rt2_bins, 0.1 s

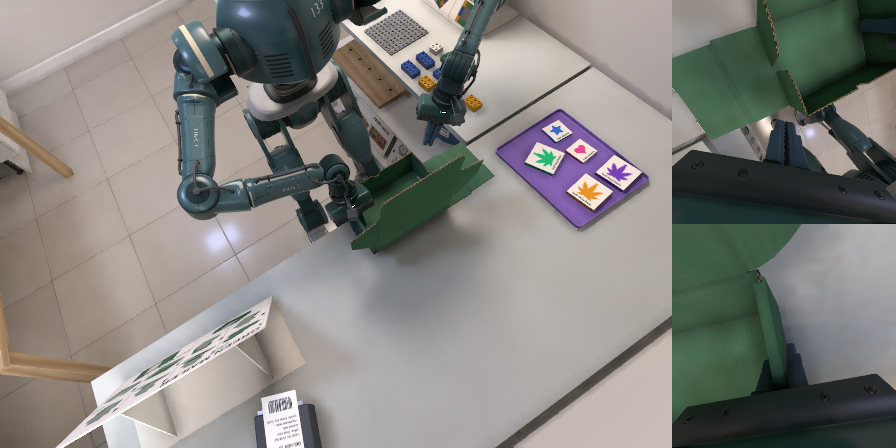R 466 -84 821, 40 0 -91, 0 -100 0, 10. L 379 191 903, 4 -33 -94, -58 -78 25, 3. Base. Camera 875 -247 1765, -44 11 -89, 51 85 -14

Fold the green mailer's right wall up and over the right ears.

0 128 128 128 128 128 128 237 124 132 127 121 132 146 255 128 128 128
